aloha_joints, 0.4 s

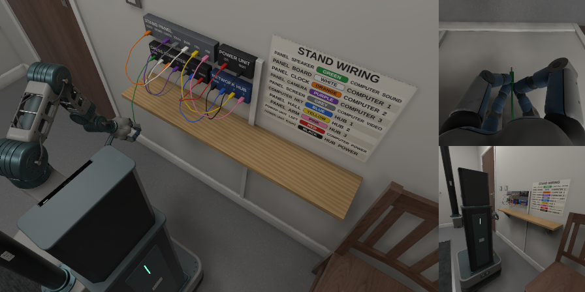R joints -2 69 61 113 16 -30 -19, 333 -453 608, 1 -63 -78, 71 -54 45, 9, tips 0 -14 158, 21 0 125, 0 14 161, -14 0 160. Torso joints 484. Base. Camera -528 68 1693, 35 -50 -80, -82 -57 0
[-0.032, 1.197, 1.067, 1.976, 0.278, -0.529, -0.326, 0.06, 0.000, -0.014, 0.158, 0.021, 0.000, 0.125, 0.000, 0.014, 0.161, -0.014, 0.000, 0.160, 0.484, 0.000, 0.000, 0.000]

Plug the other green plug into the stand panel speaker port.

[-0.248, 1.343, 0.800, 2.195, 0.381, -0.547, -0.140, 0.00, 0.000, -0.014, 0.157, 0.021, 0.000, 0.125, 0.000, 0.006, 0.157, -0.006, 0.000, 0.157, 0.482, 0.000, 0.000, 0.000]
